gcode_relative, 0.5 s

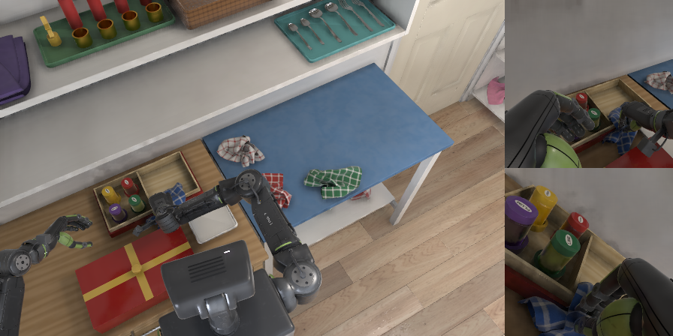R 568 56 858, 20 0 -98, 98 2 20, 0, tips 15 38 126, 22 52 126, 4 52 126, -12 48 122, -28 49 109. L 454 264 1098, -12 -63 -77, -98 19 0, 50, tips 15 -14 124, 21 -79 125, 3 -79 125, -12 -80 122, -28 -82 109. Base. Camera -220 8 2206, 50 -21 -84, -43 -90 -4

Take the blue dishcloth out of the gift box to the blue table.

T1 G91 G1 X0.4 Y-2.7 Z16.8 A0.8 B-0.6 C0.0 S0.4
T2 G91 G1 X0.1 Y-3.9 Z0.9 A-1.5 B0.4 C0.0 S49.8
